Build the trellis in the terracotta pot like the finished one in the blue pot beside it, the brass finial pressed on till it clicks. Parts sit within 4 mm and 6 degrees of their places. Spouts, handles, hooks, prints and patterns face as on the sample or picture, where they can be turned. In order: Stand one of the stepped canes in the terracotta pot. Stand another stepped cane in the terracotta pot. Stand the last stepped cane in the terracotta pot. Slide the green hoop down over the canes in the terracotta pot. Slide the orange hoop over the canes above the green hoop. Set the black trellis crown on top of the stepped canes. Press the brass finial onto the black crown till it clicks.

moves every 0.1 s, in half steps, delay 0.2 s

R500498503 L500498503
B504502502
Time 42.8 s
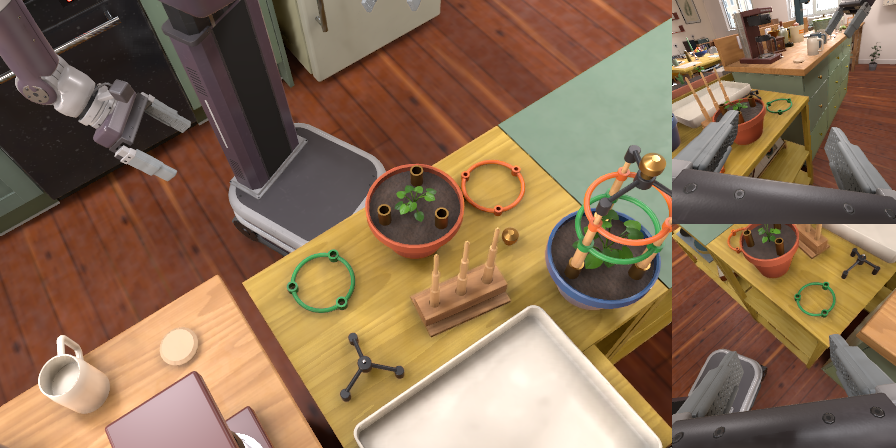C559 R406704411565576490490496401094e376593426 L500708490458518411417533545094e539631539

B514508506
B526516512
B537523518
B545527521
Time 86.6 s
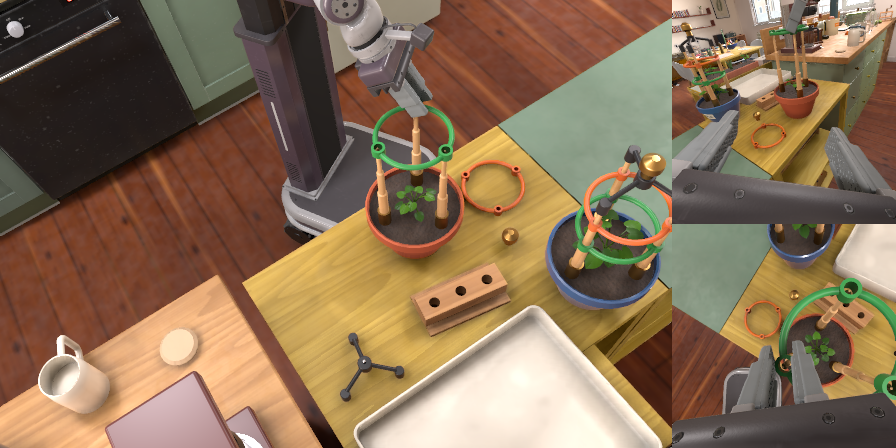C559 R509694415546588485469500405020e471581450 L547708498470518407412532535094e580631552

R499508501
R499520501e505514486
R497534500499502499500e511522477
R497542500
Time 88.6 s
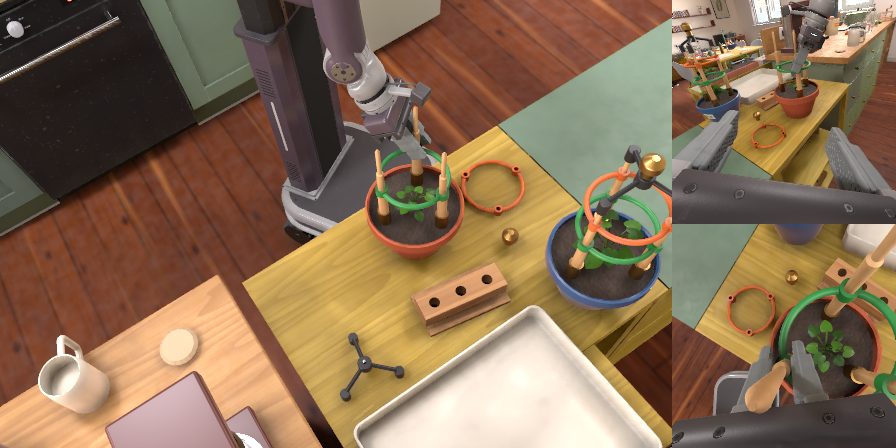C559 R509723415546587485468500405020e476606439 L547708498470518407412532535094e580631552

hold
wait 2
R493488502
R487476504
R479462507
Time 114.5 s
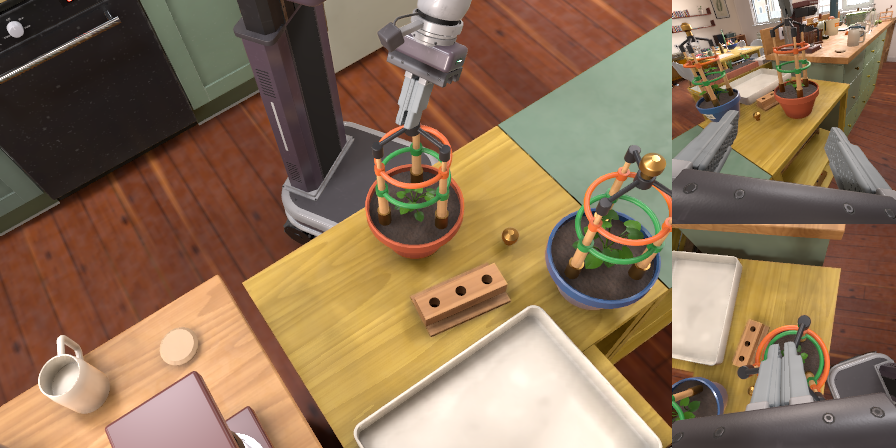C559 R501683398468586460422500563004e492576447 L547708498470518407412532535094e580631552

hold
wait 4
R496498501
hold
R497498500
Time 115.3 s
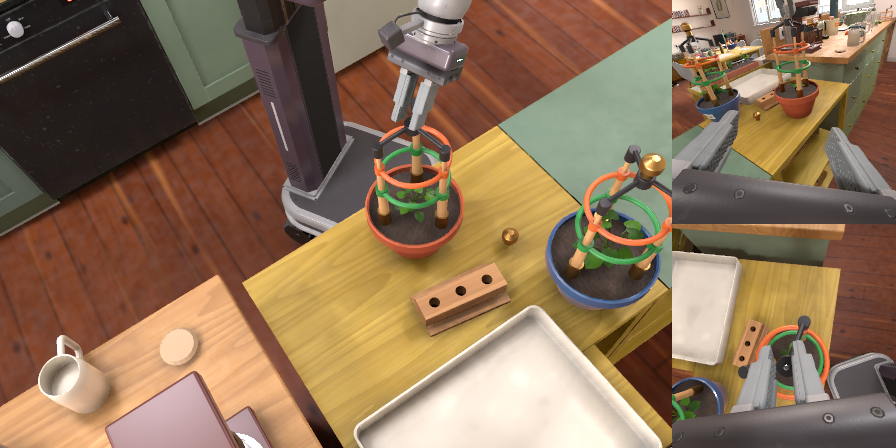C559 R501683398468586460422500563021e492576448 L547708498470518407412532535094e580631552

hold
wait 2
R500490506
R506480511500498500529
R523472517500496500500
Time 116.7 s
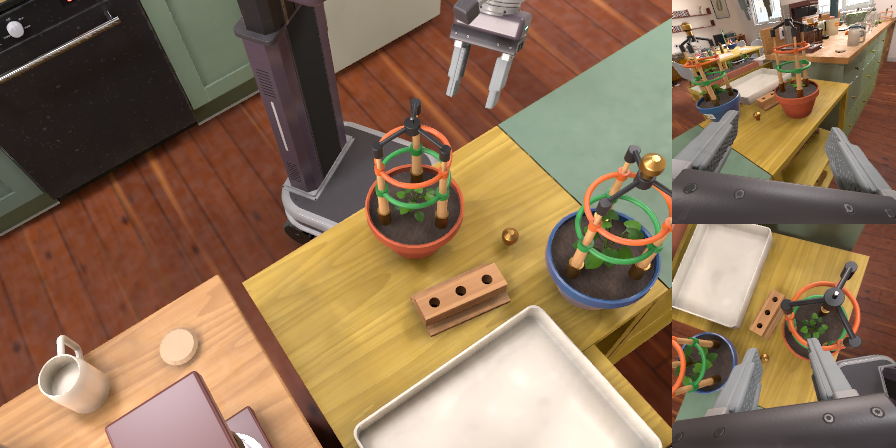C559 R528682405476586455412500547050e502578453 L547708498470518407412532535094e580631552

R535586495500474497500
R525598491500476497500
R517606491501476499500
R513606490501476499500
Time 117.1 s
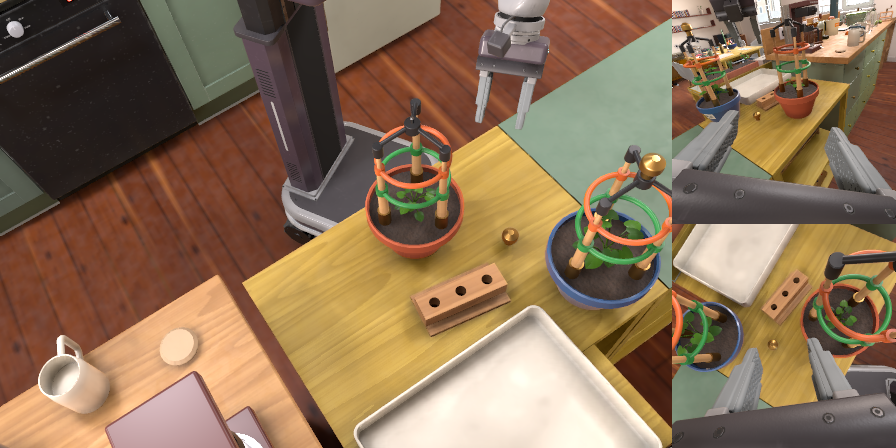C559 R538699404485586452405499530050e513589451 L547708498470518406412532535094e580631552

R513606490500474497500
R513606490500474497500
R513606490501476499500
R513608490501476499500
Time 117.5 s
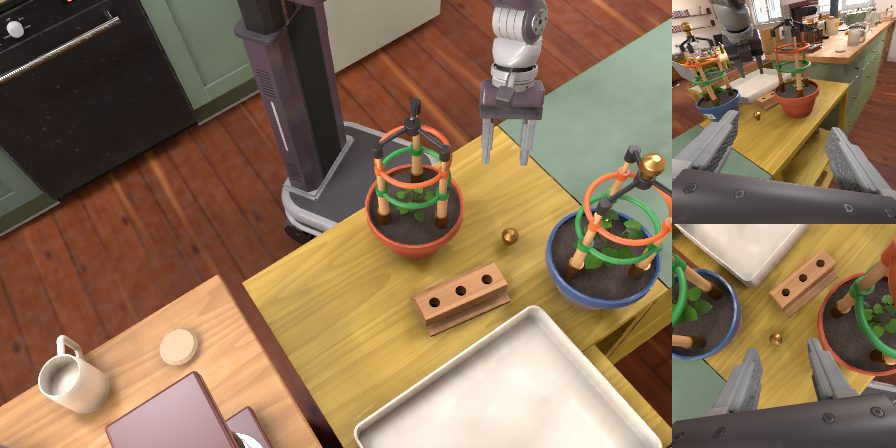C559 R542722402493587451401499512050e520607446 L547708498470518406412532535094e580631552

R513606490500476497500
R510594493500478497500
R508578494500482497500
R504556496501486499500
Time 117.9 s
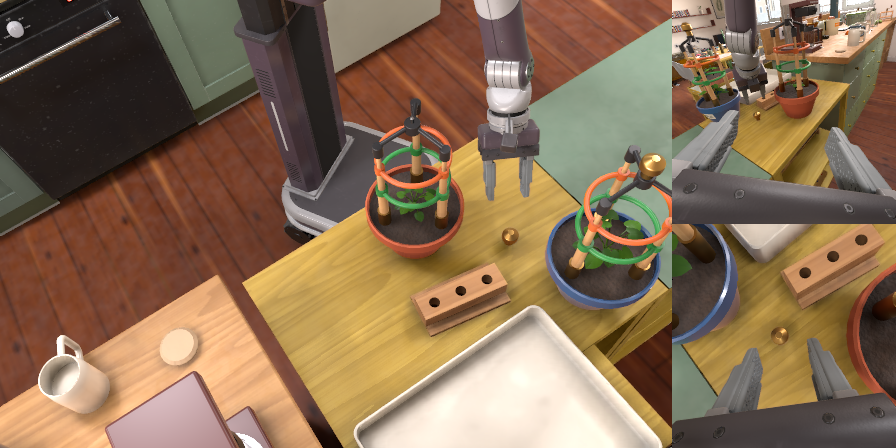C559 R546745399502587451400499495050e523628442 L547708498470518406412532535094e580631552

R501534499501492499500
R500514500
R497504500
hold
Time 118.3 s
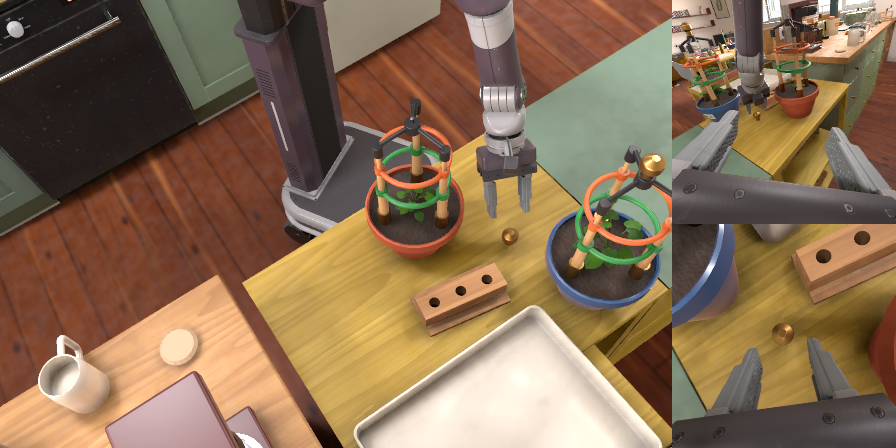C559 R548756398506587452401500487050e522641440 L547708498470518407412532535094e580631552

R497498500500498500500
hold
hold
R500508492
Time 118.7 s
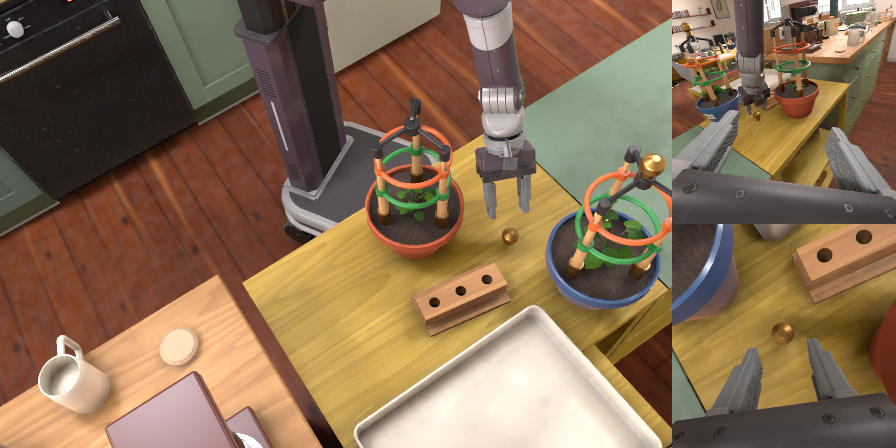C559 R548756398507587452401500486050e522642440 L547708498470518407412532535094e580631552

R503520483
R504534476
R504542470
R501540476499500499500
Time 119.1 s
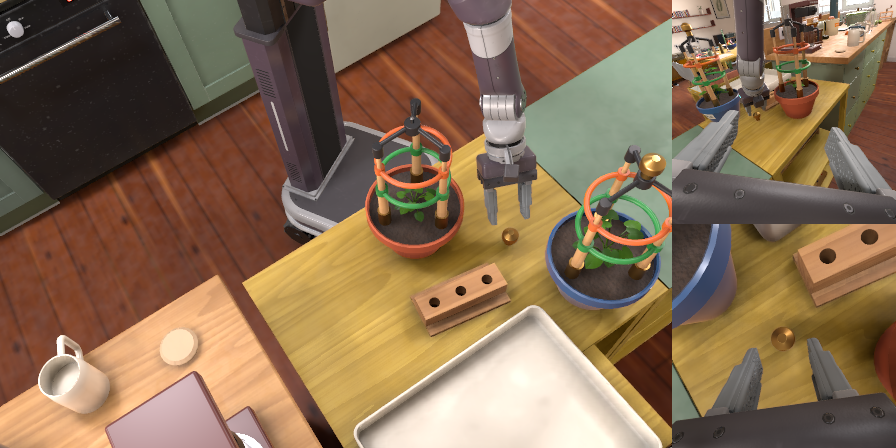C559 R548759396507587452401500486050e522644439 L547708498470518406412532535094e580631552

R501532482
R500522489
R500512494
R499504499
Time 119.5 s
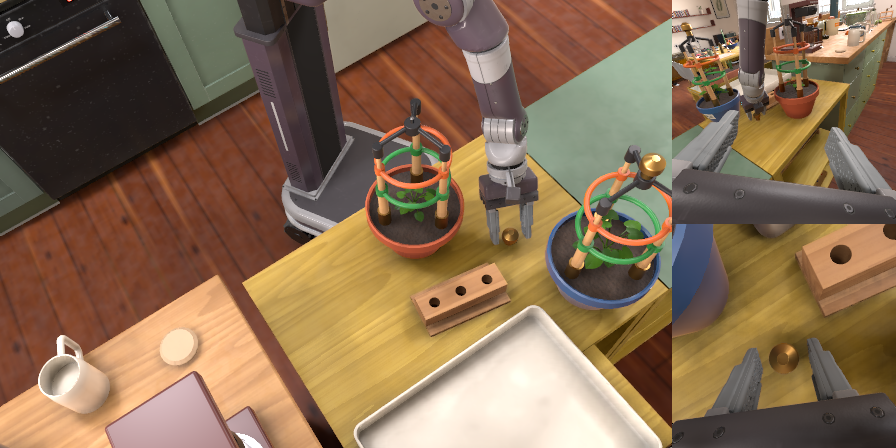C559 R549768390507587451401500486050e521654436 L547708498470518407412532535094e580631552

hold
hold
hold
R499498501500500500460
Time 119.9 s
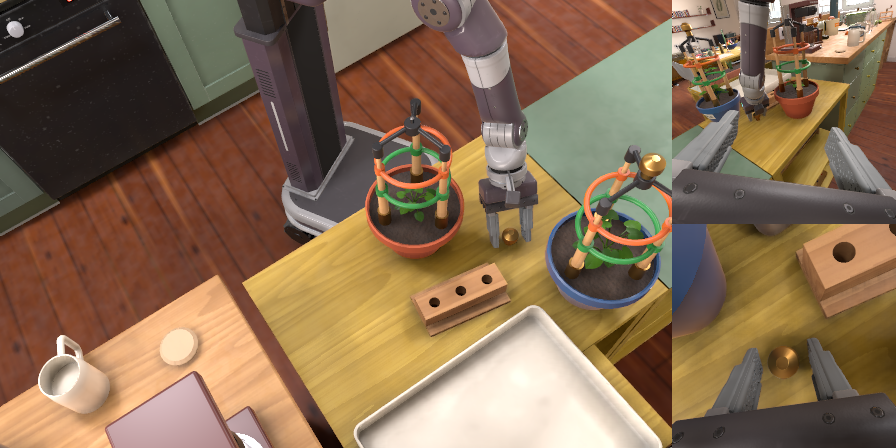C559 R549769390507587451401500486050e521657436 L547708498470518407412532535094e580631552

R499498501500500500460
R497498500500500500460
R497498500500500500490
R499498501500500500490
R499498501500500500490
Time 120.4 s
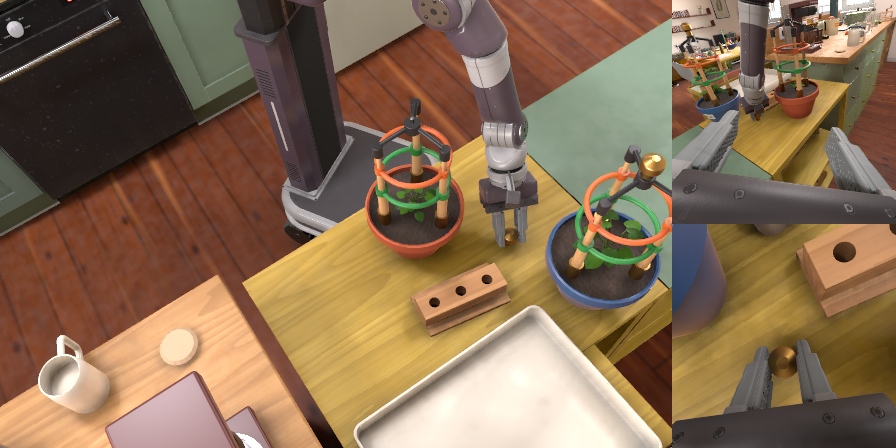C559 R549769390507587451401500486029e521657436 L547708498470518407412532535094e580631552

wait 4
R497488500
R497476500
R496456504
R492436509
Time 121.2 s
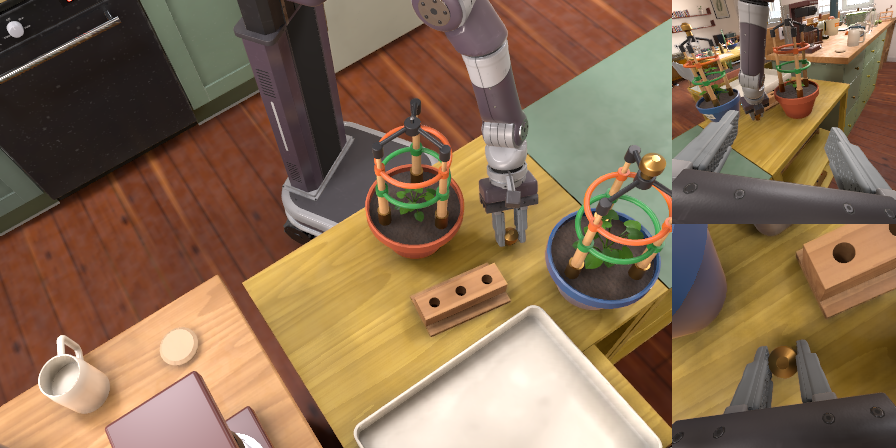C559 R549768390507587451401500486028e521656436 L547708498470518407412532535094e580631552

R486420512
R480410517
R475402523
R473400524
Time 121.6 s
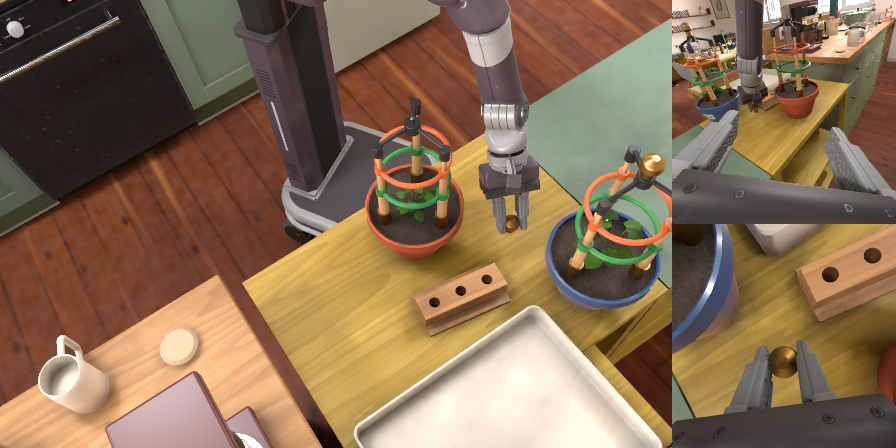C559 R548756391507587451401500486028e521643436 L547708498469518407412532535094e580631552

R473400524
R472400526501502501500
R473398524
R473398524
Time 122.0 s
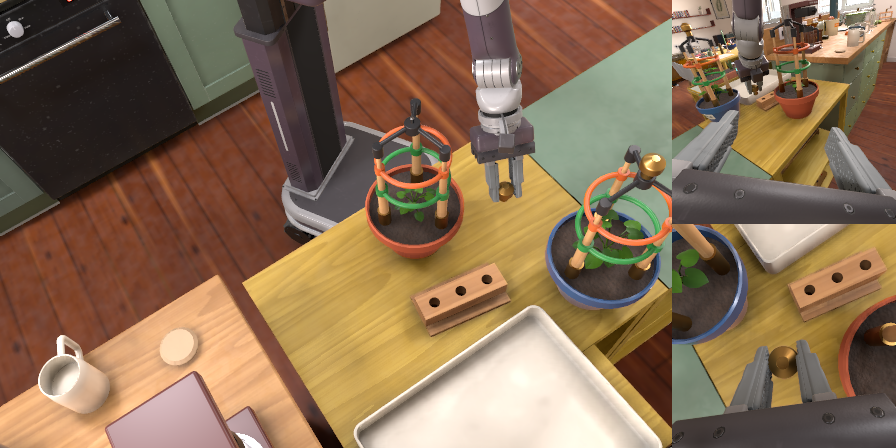C559 R543734396508587451401501485028e517620440 L547708498469518407412532535094e580631552

R473398524
R475398526
R474398527
R472400526
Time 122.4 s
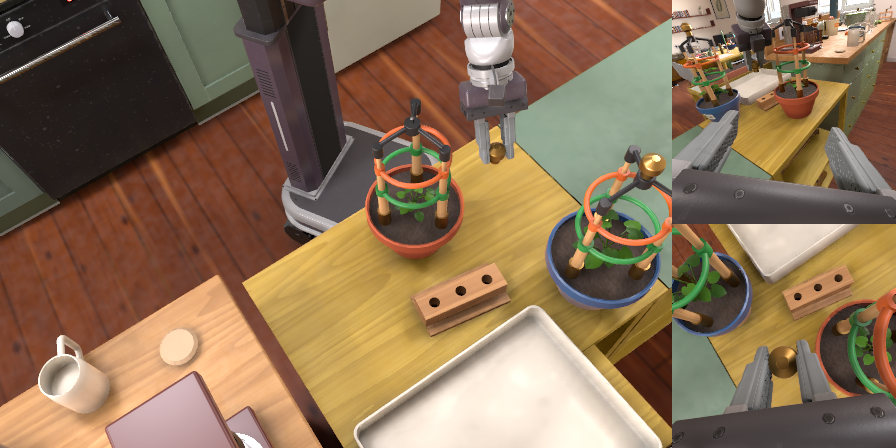C559 R538712402507587451401501486028e510599446 L547708498469518407412532535094e580631552

R468408519
R462416513500502500500
R449430506
R438444498
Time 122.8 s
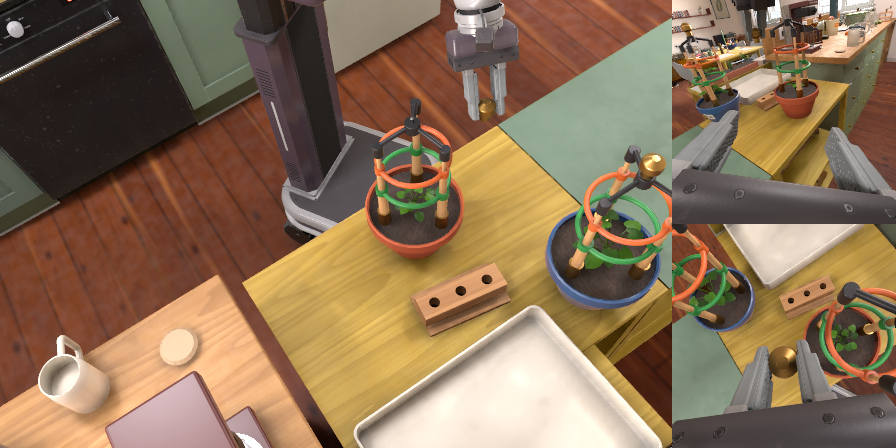C559 R532691407507587451401500486028e499580453 L547708498469518407412532535094e580631552

R425460488e445464508
R416476480e446476504
R416488477e452488501
R423496478e459494499
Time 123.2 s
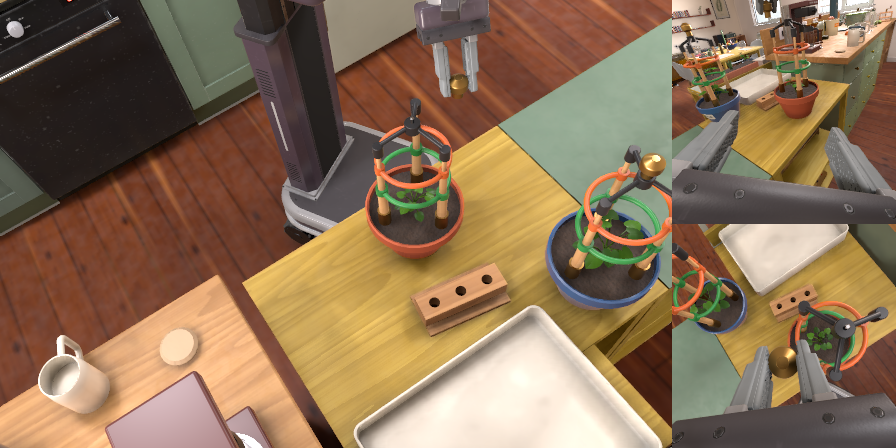C559 R519679407507587451401501487028e486570458 L547708498469518407412532535094e580631552

R443498484
R466500492
R484498496
hold
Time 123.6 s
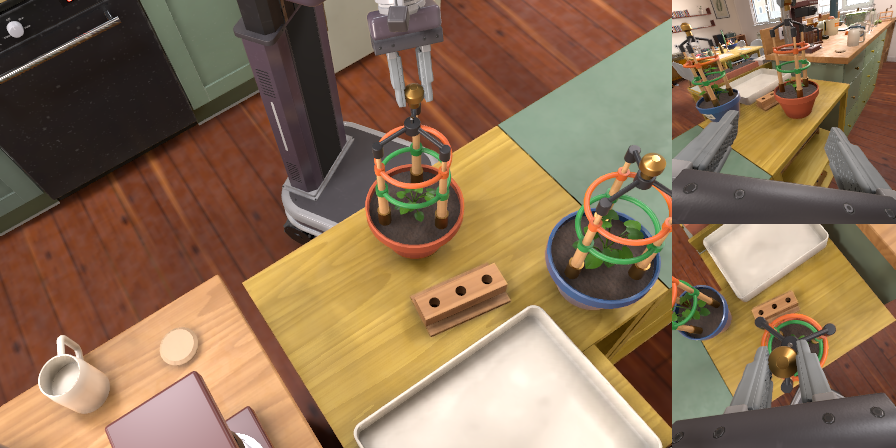C559 R504677403507587452401501487028e477568458 L547708498470518407412532535094e580631552

hold
hold
R497500500
R499500496
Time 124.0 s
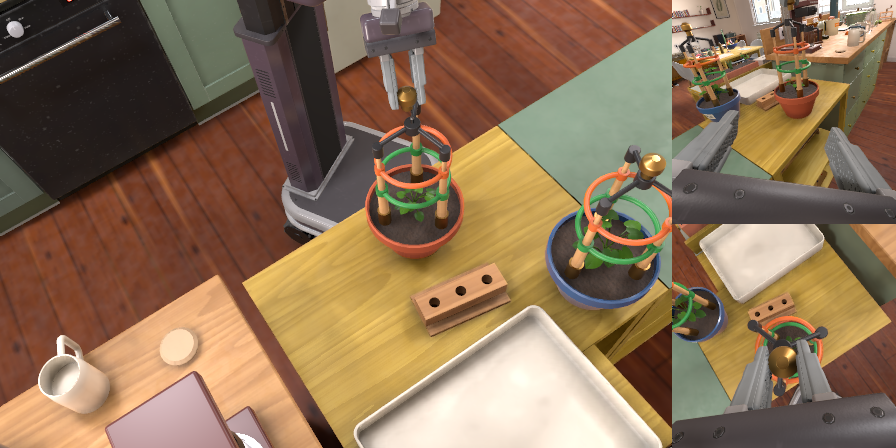C559 R502677403507587451401500487028e476568458 L547708498470518407412532535094e580631552

R501500493
R503502491
R503502491
R503500491
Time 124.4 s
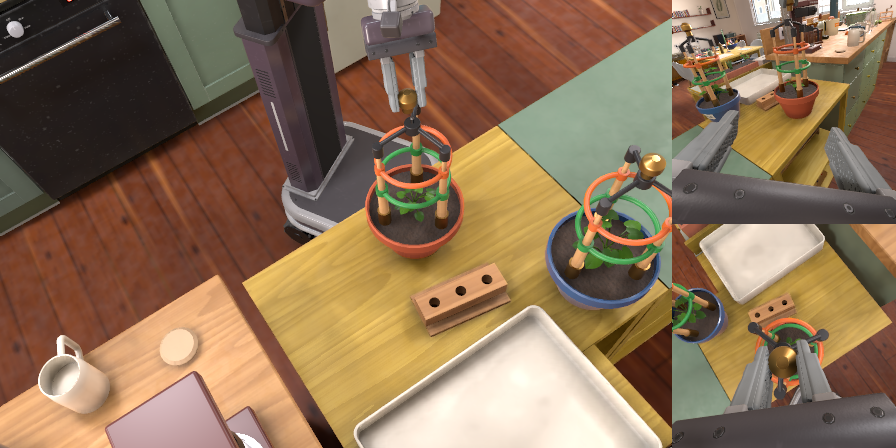C559 R503678401507587452401500487028e476568457 L547708498470518407412532535094e580631552

R501500493
R500504494
R500506497
R500506500
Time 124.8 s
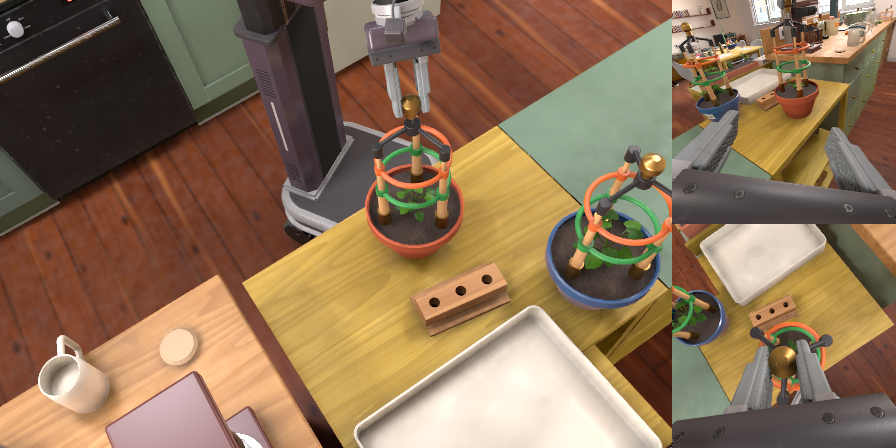C559 R504679399507587452401500487028e477569456 L547708498470518407412532535094e580631552

R497508503
R497508503
R497506500
hold
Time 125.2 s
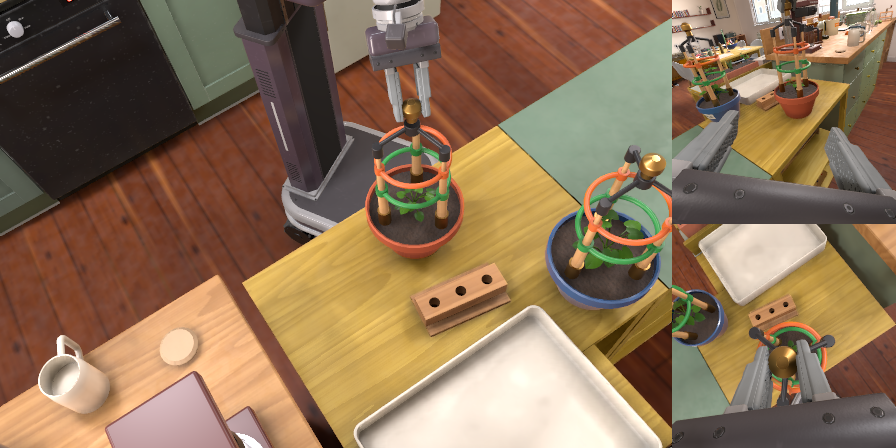C559 R504681399507587452401500487028e478570455 L547708498470518407412532535094e580631552

hold
hold
R497504503
R497508503
R499512501
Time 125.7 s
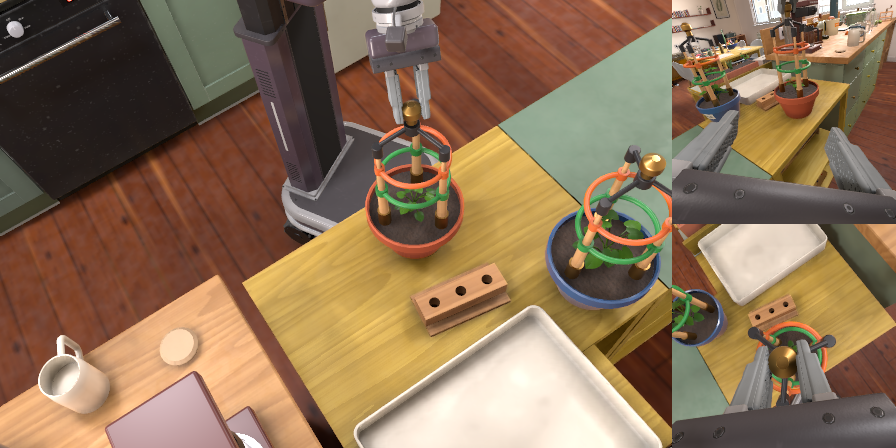C559 R504681399507587451401500487028e478571454 L547708498470518407412532535094e580631552

R499518501
R497522500
R496524499
hold
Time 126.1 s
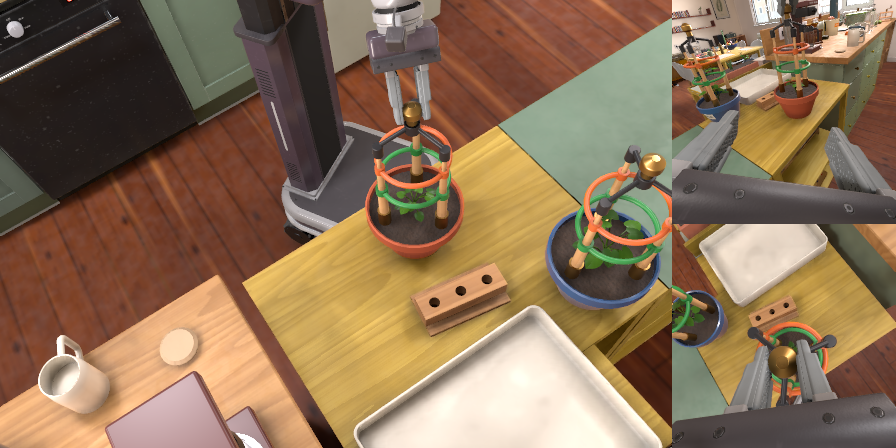C559 R504682399507586450401501487029e479573454 L547708499470518406412533535094e580631552

R497520500
hold
R497518500
hold
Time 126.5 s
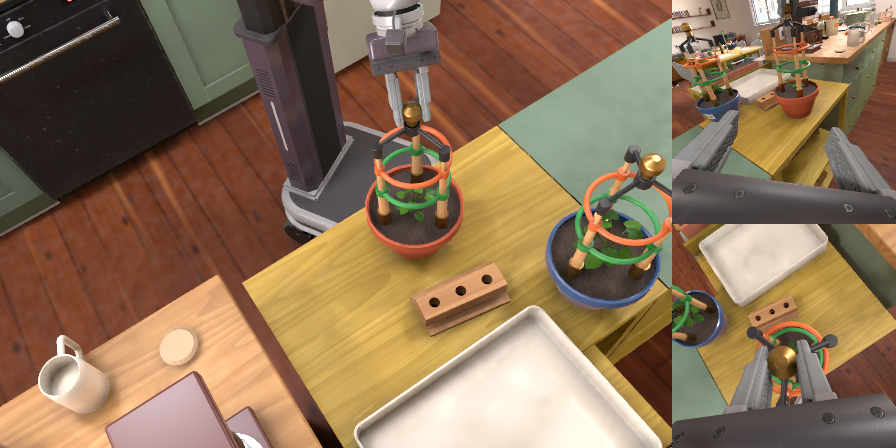C559 R504683399507586450401501487029e479573454 L547708499470518406412533535094e580631552

R496522499
R496526499
R496528499
R497526500
R497524500
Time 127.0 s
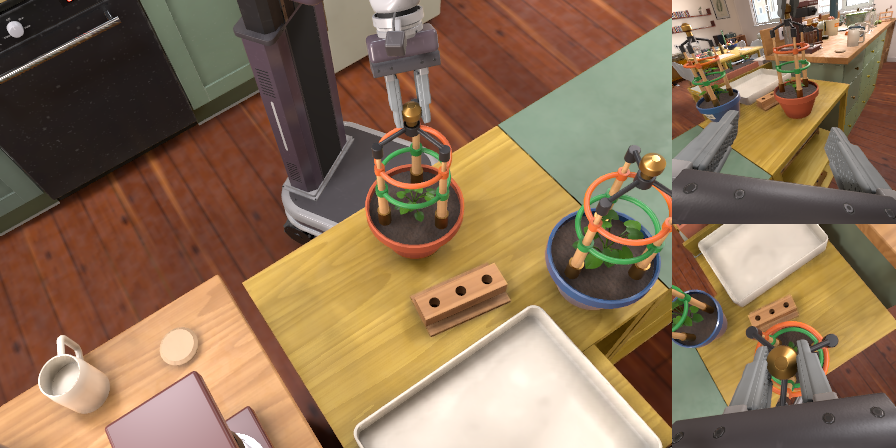C559 R504684399507586450401501487029e479574454 L547708499470518406412533535094e580631552

hold
hold
hold
R496516499
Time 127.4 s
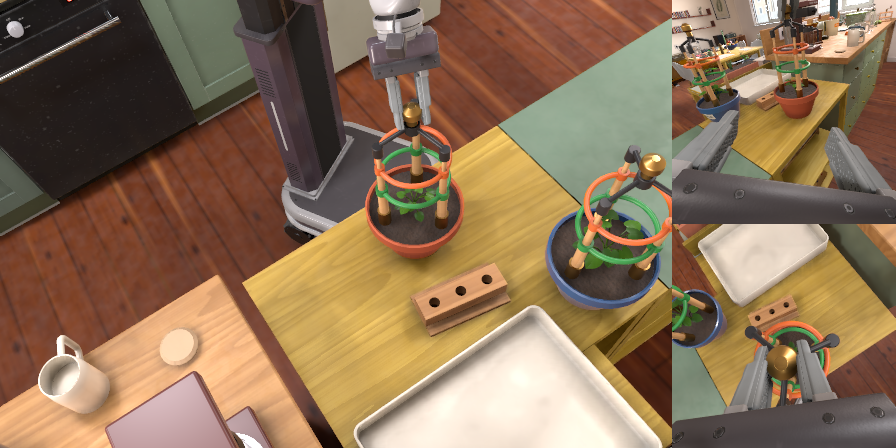C559 R504685399507586450401501487029e479575454 L547708499470518406412533535094e580631552

R496510501
R497504500
R497498500
hold
R497498503501500501517
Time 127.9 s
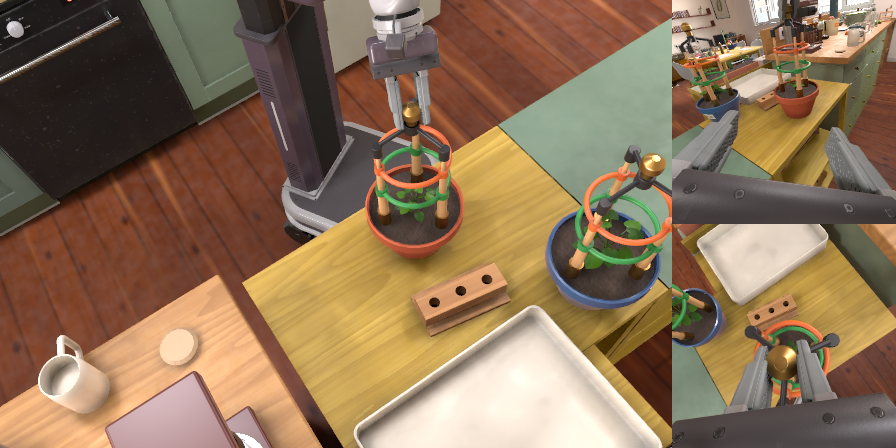C559 R504685399507587451401501487029e479575454 L547708498470518406412532535094e580631552

R497498503
hold
hold
hold
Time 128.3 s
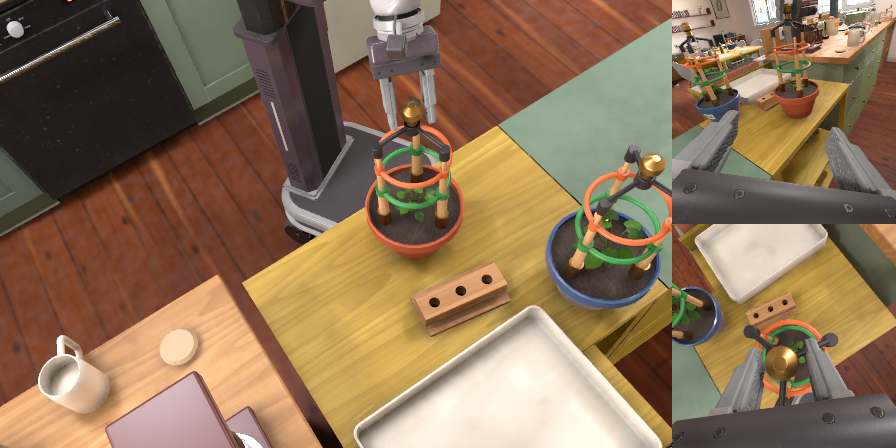C559 R504685399506587452401500487046e479574453 L547708498470518407412532535094e580631552

hold
R497490506
R496480513
R497466523
R499456533499500499534
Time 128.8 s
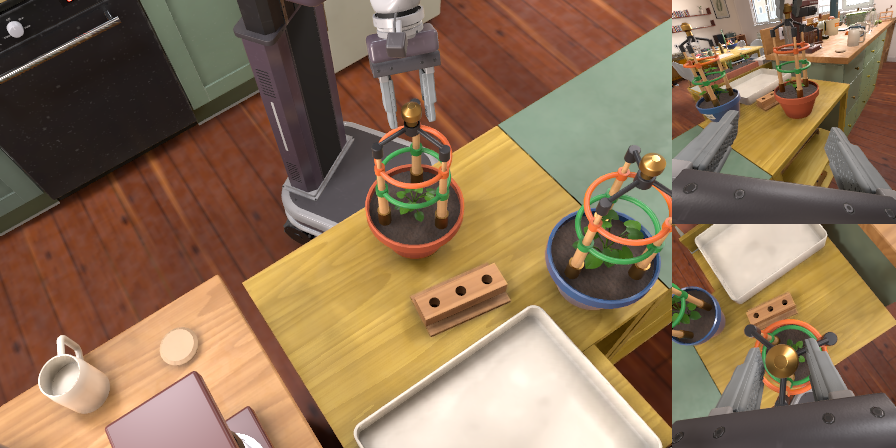C559 R504683400506587452401500487046e479573454 L547708498470518407412532535094e580631552

R505458547
R514464561
R525476575
R532486584501500501500
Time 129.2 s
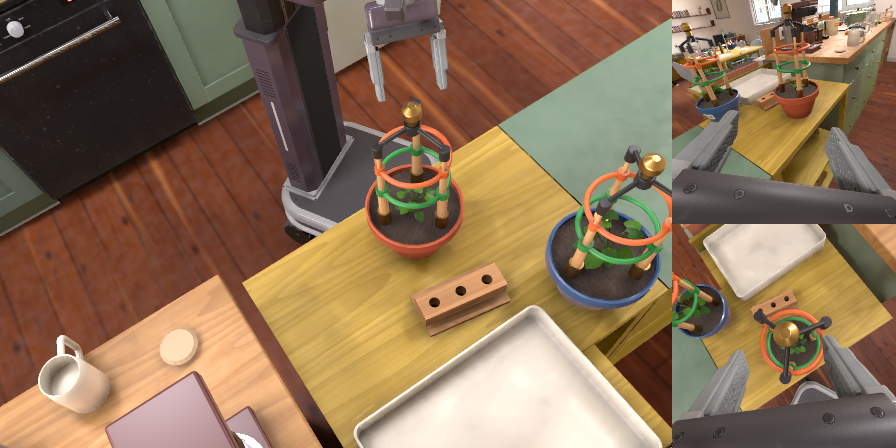C559 R505675408507587451401501487080e476567461 L547708498470518407412532535094e580631552

R532492582
R526494570
R516496549
R509498531
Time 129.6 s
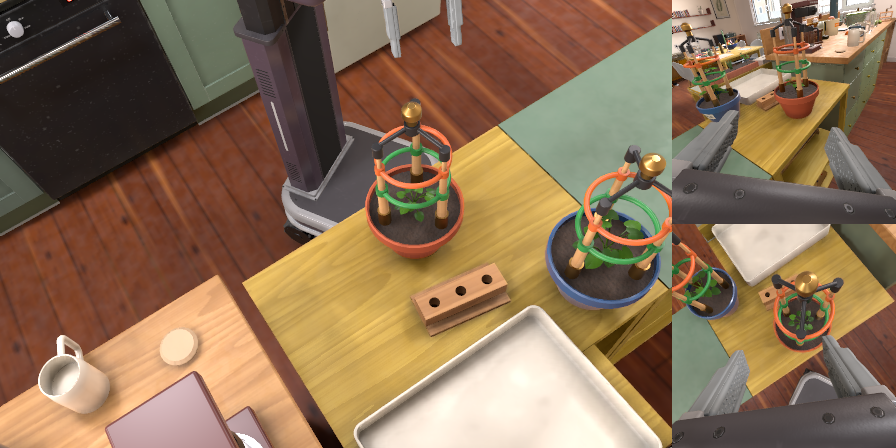C559 R512672425506587450401500487080e475563469 L547708498470518407412532535094e580631552

R502500516
R499500504
hold
hold
